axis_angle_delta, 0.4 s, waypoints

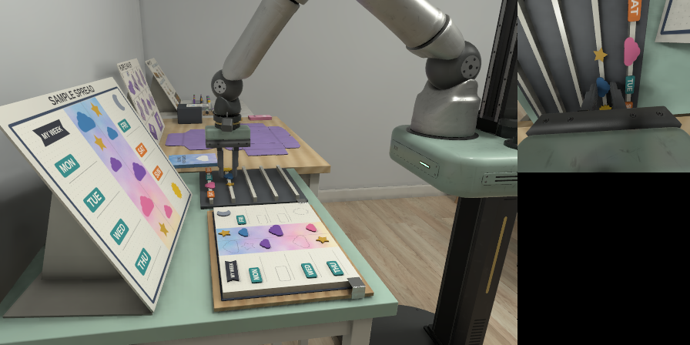R 571 -70 34, 1 0 -100, 100 4 1, 23. Base. Camera 602 855 356, -11 -94 -33, -99 12 1

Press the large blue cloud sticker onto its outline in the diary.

position: 0.0 3.0 2.2; gripper: 1.9
